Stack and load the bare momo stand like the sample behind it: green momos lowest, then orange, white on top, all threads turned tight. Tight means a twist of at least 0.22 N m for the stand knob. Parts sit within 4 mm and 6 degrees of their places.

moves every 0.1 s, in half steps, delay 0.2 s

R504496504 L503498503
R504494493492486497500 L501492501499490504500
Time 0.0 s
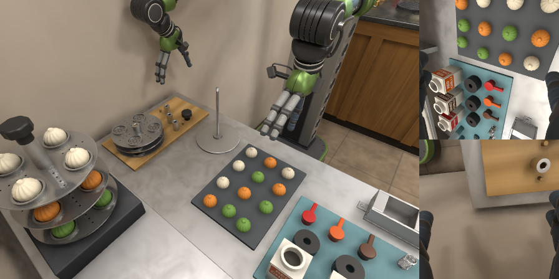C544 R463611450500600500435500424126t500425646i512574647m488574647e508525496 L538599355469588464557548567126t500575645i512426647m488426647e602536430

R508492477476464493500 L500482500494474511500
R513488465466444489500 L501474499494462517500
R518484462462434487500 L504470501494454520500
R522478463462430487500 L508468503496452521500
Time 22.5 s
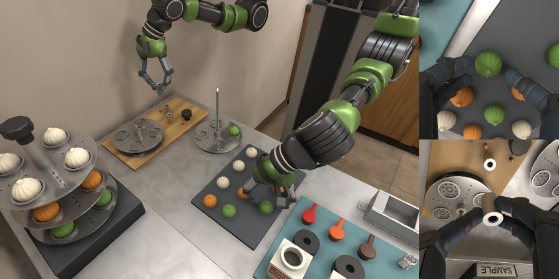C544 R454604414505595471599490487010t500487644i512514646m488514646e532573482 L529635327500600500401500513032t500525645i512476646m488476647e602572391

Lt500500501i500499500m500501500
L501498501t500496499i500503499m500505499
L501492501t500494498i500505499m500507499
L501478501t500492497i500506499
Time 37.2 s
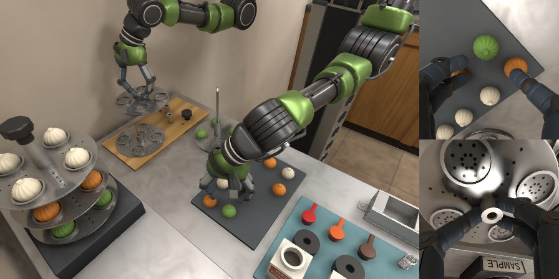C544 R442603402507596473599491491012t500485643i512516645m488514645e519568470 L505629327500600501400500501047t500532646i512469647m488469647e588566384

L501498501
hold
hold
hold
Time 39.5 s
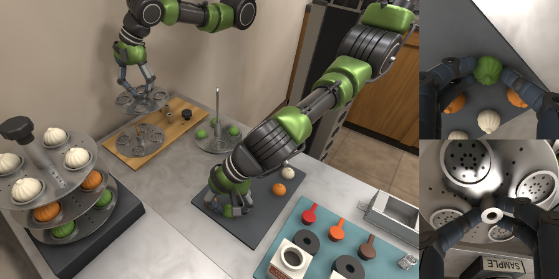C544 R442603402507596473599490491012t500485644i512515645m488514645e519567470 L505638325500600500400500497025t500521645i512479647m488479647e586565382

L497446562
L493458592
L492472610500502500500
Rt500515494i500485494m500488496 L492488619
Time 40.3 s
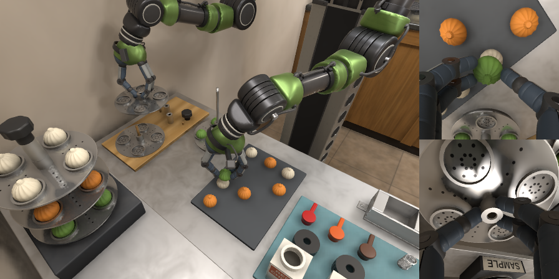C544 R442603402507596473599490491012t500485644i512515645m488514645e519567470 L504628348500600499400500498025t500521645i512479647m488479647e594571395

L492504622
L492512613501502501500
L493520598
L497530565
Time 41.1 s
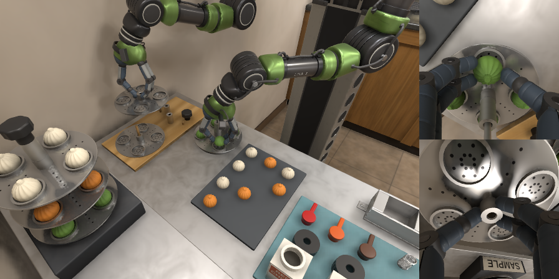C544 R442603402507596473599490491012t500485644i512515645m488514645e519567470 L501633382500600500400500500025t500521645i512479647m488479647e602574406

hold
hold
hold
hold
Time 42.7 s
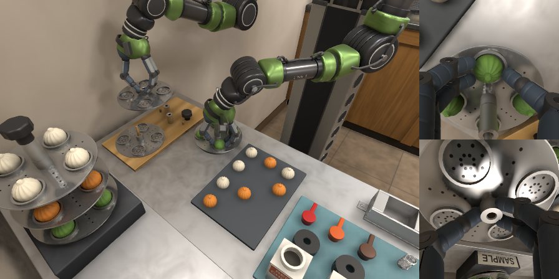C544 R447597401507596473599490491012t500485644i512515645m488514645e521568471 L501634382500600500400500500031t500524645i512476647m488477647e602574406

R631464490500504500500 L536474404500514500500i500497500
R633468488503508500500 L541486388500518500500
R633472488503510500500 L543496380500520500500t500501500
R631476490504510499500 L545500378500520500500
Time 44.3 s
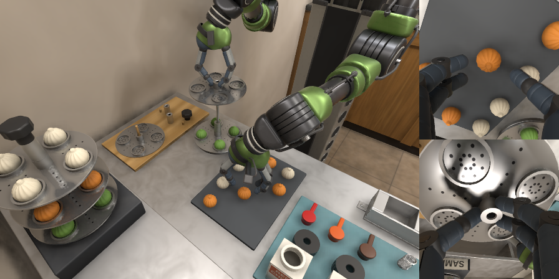C544 R500591396504597475598491482012t500485644i512515645m488514645e542574479 L517630338500600500403500523047t500532645i512469647m488468647e598572392

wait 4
R501498504 L500498503
hold
hold
hold
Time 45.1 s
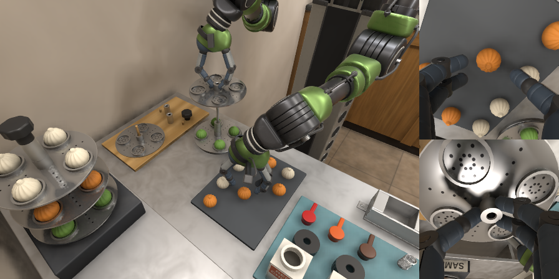C544 R500592396505597475598491482012t500485644i512515645m488514645e542574479 L517630338500600500403500523047t500532645i512469647m488468647e598572392

R500522503 L500524503t500496500i500504500m500505500
R501552501499500501500 L501548501t500488500i500512500m500512500
R501586501 L503552503i500512500m500512500
R501606501 L501534501t500498500i500502500m500502500
R503610503499500501500 L500516503t500495499i500505499m500505499
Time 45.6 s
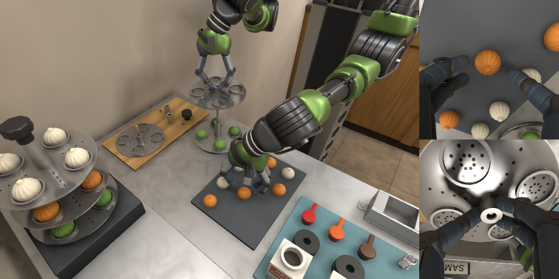C544 R500595396504597475598491482012t500485644i512515645m488514645e543575481 L516633338500600500403500523040t500529645i512472647m488472647e598571392

R503602503 Lt500498500i500501500m500502500
R503580503 L500498503t500494499i500505499m500506499
R500554503 L503490503t500492498i500507498m500507498
R500532503 L503478503
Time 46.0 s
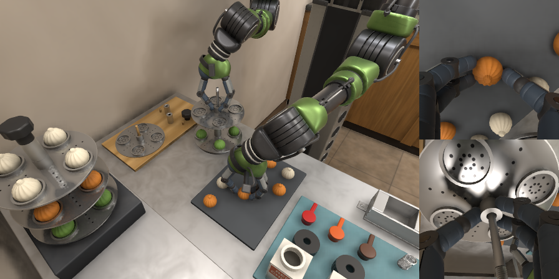C544 R500614396504597474598491482012t500485644i512515645m488514645e545576486 L516638338500600500403500523028t500522645i512478647m488478647e597571391

R500518503 L501464501m500507498
L501446501
L501438501
L501450501
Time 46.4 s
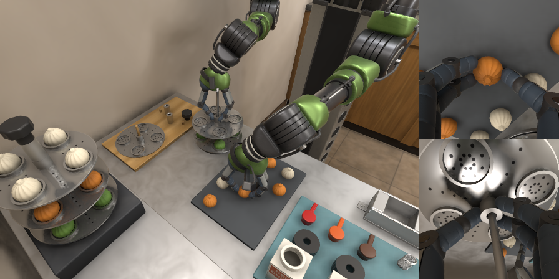C544 R500622396504597474598491482012t500485644i512515645m488514645e546576488 L516635338500600500403500523026t500522645i512479646m488479647e598572392

hold
R501498501
hold
hold
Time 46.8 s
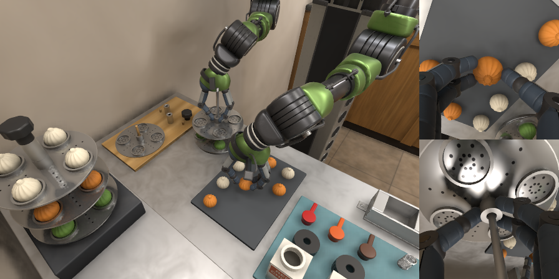C544 R500622396504597474598492482012t500485644i512515645m488514645e546576488 L517627338500600500403500523026t500522645i512479646m488479647e598572392

hold
Rt500508498i500492497m500494498
Rt500501500i500499500m500499500 L501496507500502500500
R501496501t500499500i500502500m500502500 L507486530500510500500
R501496501t500498499i500503500m500503500 L513476561500518500500
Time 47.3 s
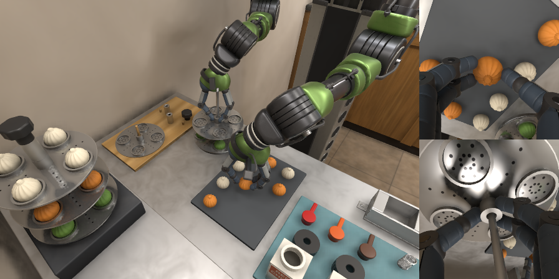C544 R500622396504597474598492482013t500484644i512515645m488514645e546576488 L517627338500600500403500523026t500522645i512479646m488479647e598572392

R501494501t500497500i500504500m500504500 L522470592500526500500
R501490504t500491500i500508500m500510500 L526470613500532500500
R503480508t500490501i500509501m500510501 L526472624500536500500
R500470517t500492501i500507501 L519474629500536500500
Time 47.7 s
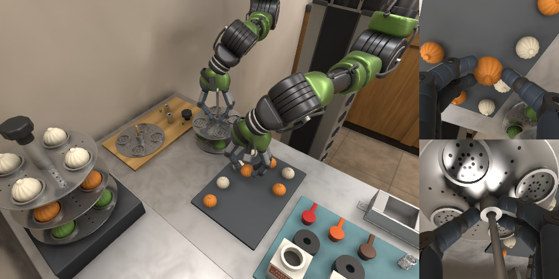C544 R500621396504596474598492482019t500481644i512519645m488517646e546576488 L519623348500600500406500533026t500522645i512479646m488479647e601573396

R490452538503490500500 L509478630503536500500
R473440561506480500500 L495480630503534500500
R442452575508474500500 L482482629503524500500
R413474580508470500500 L471484626
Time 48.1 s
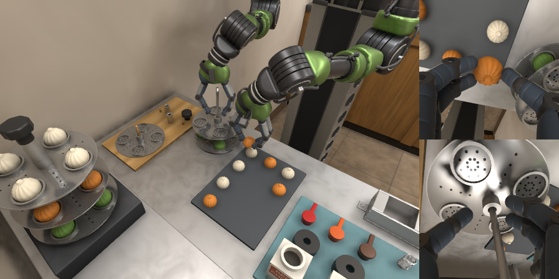C544 R499616400504597475598492485036t500473645i512526646m488526647e546576489 L522619370500600499415500553026t500522645i512479646m488479647e609575405

R391500575510470501500 L462486618
R383516567508468503500 L458492602
R379528560508468503500 L469508568
R379534557508468503500 L486526534500500500500
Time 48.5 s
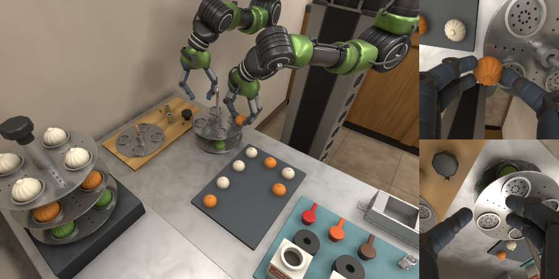C544 R487611411508598480600491500037t500472645i512526646m488526647e546576492 L518617389500600500419500559026t500522645i512479646m488479647e612576408

R380540556510468504500 L497530511
R388544553509470506500 L503522503
R412548543507474504500
R441546531504480504500 L503504500
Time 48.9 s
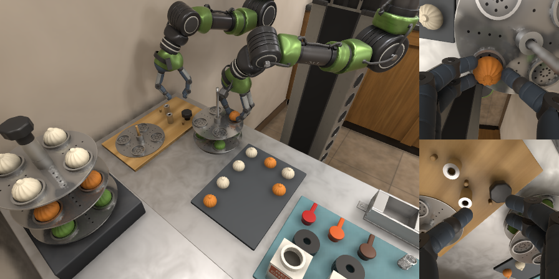C544 R464618423511599488598492520037t500472645i512526646m488526647e541576489 L514620397500600500419500559026t500522645i512479646m488479647e611576409

R469532517
L501500501
hold
R503498500501500501500
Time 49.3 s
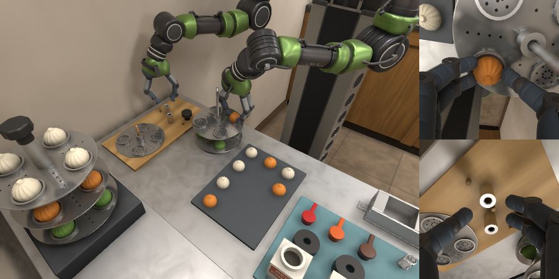C544 R453625428511599492595492531037t500472645i512526646m488526647e536575487 L514621397500600500419500559026t500522645i512479646m488479647e611576409

R503498500
hold
hold
hold
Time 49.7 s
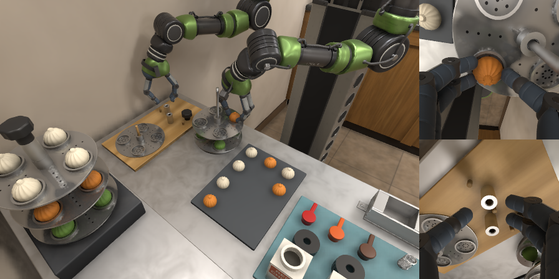C544 R453626428510599492595493531037t500472645i512526646m488526647e535575487 L514621397500600500419500559026t500522645i512479646m488479647e611576409

L503498500
R503498500
hold
L503500500
R501498499
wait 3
R504526501t500508500i500492500m500491500 L503498500t500496499i500503500m500503499
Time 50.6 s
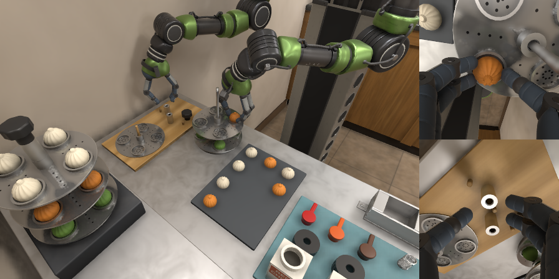C544 R453626428510599492595493531037t500472645i512526646m488526647e535575487 L514621397500600500419500559026t500522645i512479646m488479647e611576409

R504552501t500512500i500489500m500488500 L503496500t500499500i500501500m500501500
R504554501t500512500i500489500m500488500 L503494500t500502500i500498500m500498500
R501538501t500502499i500498499m500498499 L501490501t500503500i500497500m500497500
Rt500508497i500493498m500493498 L501474501t500504500i500496500m500496500
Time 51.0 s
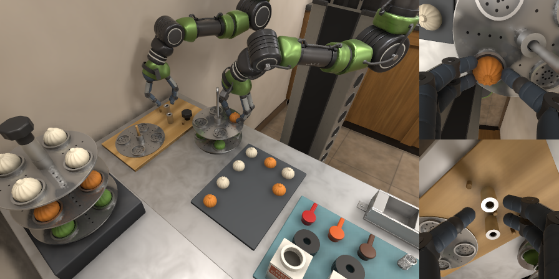C544 R453629428510599492595493531026t500478645i512521646m488521647e536575487 L514621397500600500419500559027t500522645i512479647m488478647e611576409

R501506501t500515493i500489496m500488495 L504458496t500508500i500492500m500492500
L523452469t500508500i500492500m500492500
Rt500510496i500491497m500491497 L539460438500498500500
R503494500503500497500t500510496i500490497m500491497 L534486407500496500500
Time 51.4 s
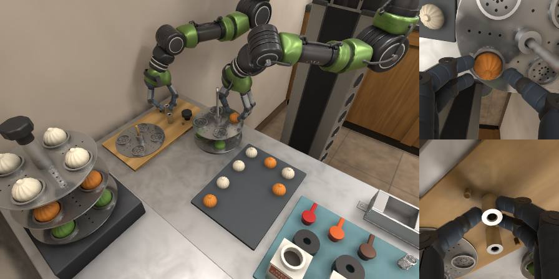C544 R453634428510599492595493531012t500486644i512515645m488514646e536575487 L514618397500600500419500559035t500527646i512475647m488474647e611576409

R501486499506500497500m500490496 L512512385500496500500
R501468499t500511496 L481528377500496500500
R500448497i500489496 L460534376500496500500
R501428493501500499500t500512495 L447532377500494500500
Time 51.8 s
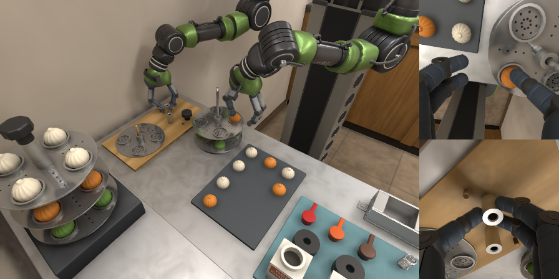C544 R454634428511599493595492531010t500487643i512515646m488514646e535575486 L518613386500600500419500558047t500532646i512469647m488468647e610576407

R503412489m500489496 L443530379
R503402486t500514494i500487495m500488495 L440528379497494500500
R503400483t500516493i500486494m500486495 L439528380
R501404482 L439530380499496501500
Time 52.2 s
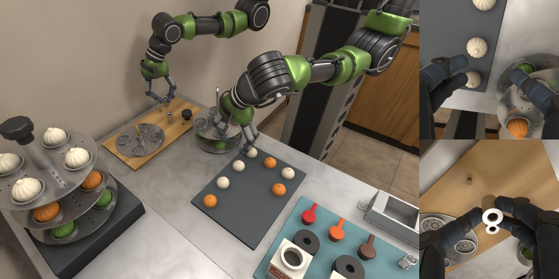C544 R453623427512599495595491530010t500487644i512514646m488513646e534574485 L510620362500600501417500556047t500533646i512469647m488468647e598573398

R501416484i500486494 L442530386499496501500
R501444490 L453530405499496501500
L464528431
L481520462499498501500
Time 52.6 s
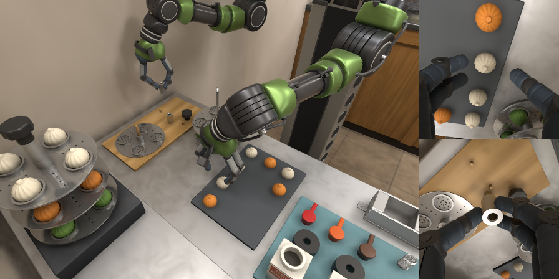C544 R453607424512599495595490531010t500487644i512514646m488513646e530573482 L499626342500600501415500553047t500533646i512469647m488468647e583564384

L493508484
R503496503
hold
hold
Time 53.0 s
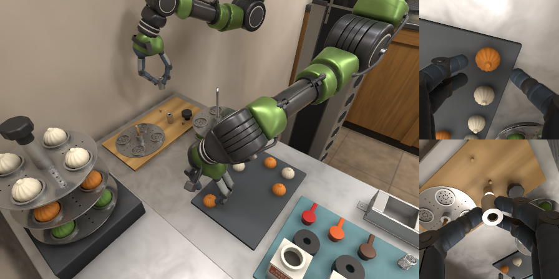C544 R453604423512599495595490531010t500487644i512514646m488513646e529573481 L494630332500600500415500552047t500533646i512469647m488468647e576557376

hold
L501526501t500491500i500509500m500509500
L501550501t500488500i500512500m500512500
L503552503t500488500i500512500m500512500
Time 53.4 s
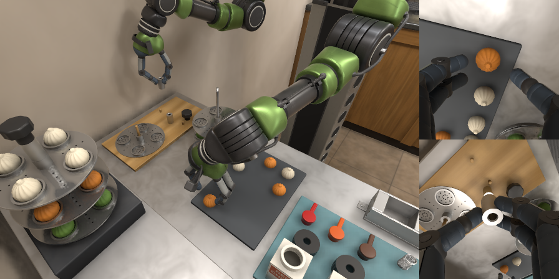C544 R453603423512599495595490531010t500487644i512514646m488513646e529573481 L494630332500600500415500552047t500533646i512469647m488468647e576557376

L501534501t500496499i500503499m500504499
Lt500497500i500503500m500503500
Lt500497499i500502499m500503499
L503498503t500493498i500506499m500506499
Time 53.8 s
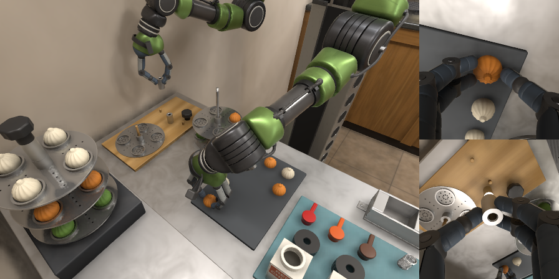C544 R453603423512599495595490531010t500487644i512514646m488513646e529573481 L493637332500600500415500552026t500522646i512479647m488479647e574556375

L503492503t500491497i500507498m500507498
L503480503
L506464506t500492498m500507498
L520448531
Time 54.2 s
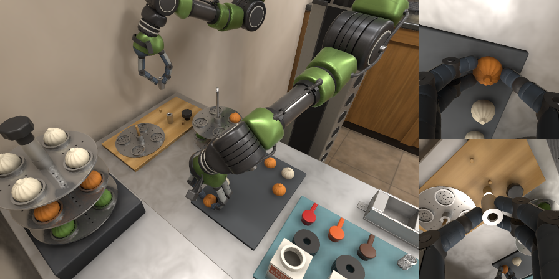C544 R453604423512599495595490531010t500487644i512514646m488513646e529573481 L494638332500600500415500552026t500521645i512479647m488479647e574556375

L538438561
L553436586
L561436600
L563438604
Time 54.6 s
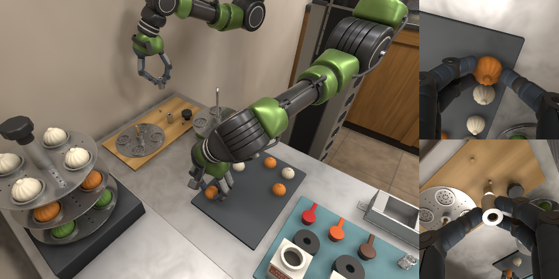C544 R453604423512599495595490531010t500487644i512514646m488513646e529573481 L496630336500600500415500552025t500521645i512479646m488479647e579561380

L564440606
L564440606
L563442607
L560444610501498499500
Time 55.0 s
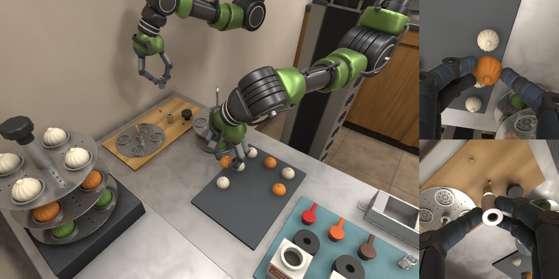C544 R453603423512599495595490531010t500487644i512514646m488513646e529573481 L505621351499600499415500552025t500521645i512479646m488479647e593571393

L553450614
L540460621
L522474626
L496496626501498499500
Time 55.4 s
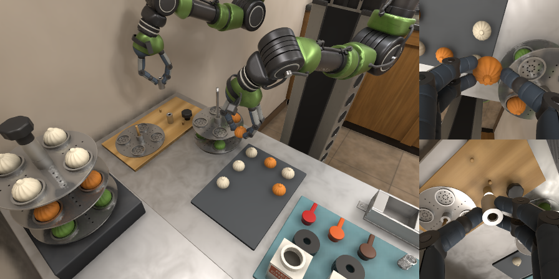C544 R453604423512599495595490531010t500487644i512514646m488513646e529573481 L516610372500600500414500552025t500521645i512479646m488479647e606575404

L468514620
L441528608
L420534592
L410536577
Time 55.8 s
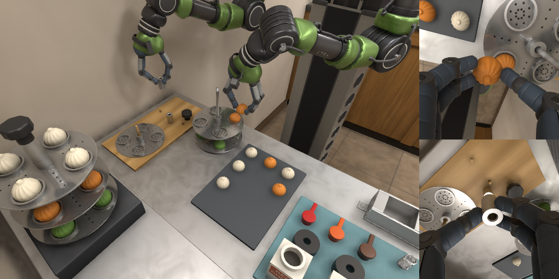C544 R453603423512599495595490531010t500487644i512514646m488513646e529573481 L517608393500600500414501551025t500521645i512479646m488479647e612576409

L413536560
Rt500515494i500485494m500486494 L439538538
L470540519
L494532506
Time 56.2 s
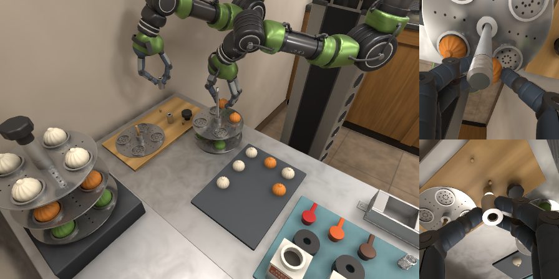C544 R453604423512599495595490531010t500487644i512514646m488513646e529573481 L503615407501600500414501551025t500521645i512479646m488479647e602574409

L503522500500500503500
hold
L501504499
hold
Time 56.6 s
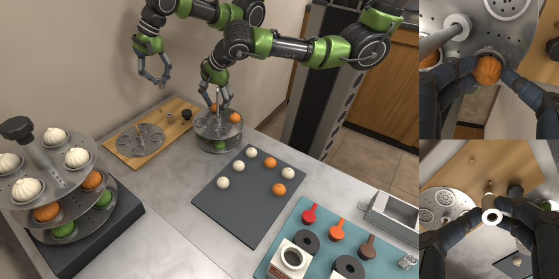C544 R453604423512599495595490531010t500486644i512514645m488513646e529573481 L499621410501600500414501551025t500521645i512479646m488479647e600574409

hold
Rt500515494i500486494m500488495
hold
Lt500496499i500503499m500504499
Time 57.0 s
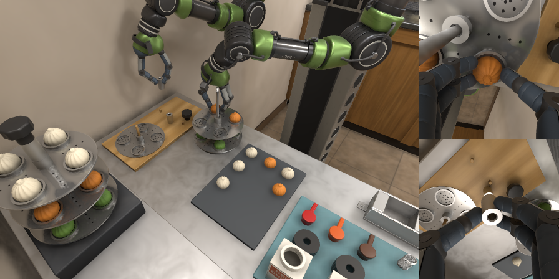C544 R453604423512599495595490531010t500486644i512514645m488513646e529573481 L499621409500600500414500551025t500521645i512479646m488479647e600574409

L503496500t500501500i500501500m500501500
Lt500502500i500498500m500498500
L501494501t500503500i500497500m500497500
R514490494 L501484501t500503500i500495500m500495500
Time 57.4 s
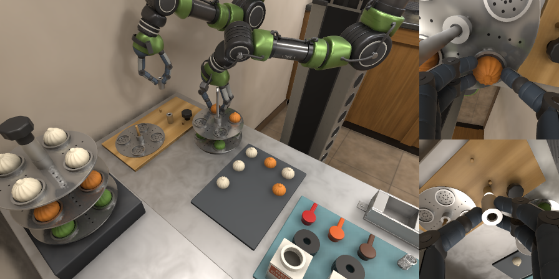C544 R453604423512599495595490531010t500486644i512514645m488513646e529573481 L499621409500600500414500551027t500522646i512479647m488478647e600574409

R537478480 L501466501t500508500i500492500m500492500
R562462466 L517452489t500508500i500492500m500492500
R583448453 L545450466500504500500
R596440446501500501500 L573462440500506500500
